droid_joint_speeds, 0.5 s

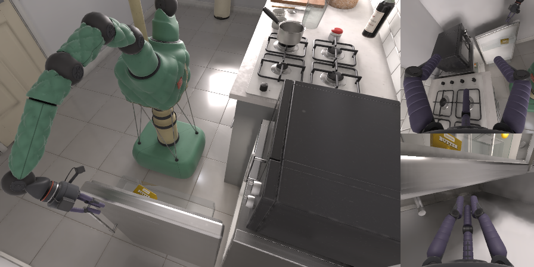R joints 90 31 37 36 40 74 -54, 182 -778 859, 61 19 -77, 59 53 61, 17. L joints -3 -7 15 89 47 71 92, 469 69 1374, 21 -89 -41, -97 -23 0, 102. Torso joints 218. Camera 612 -913 1613, -22 58 -79, 94 34 -1

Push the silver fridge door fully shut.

[0.01, -0.48, 0.46, 0.44, 0.11, -0.29, -0.32, 0.87, 0.00, 0.00, 0.00, 0.00, 0.00, 0.00, 0.00, 0.00, 0.000]
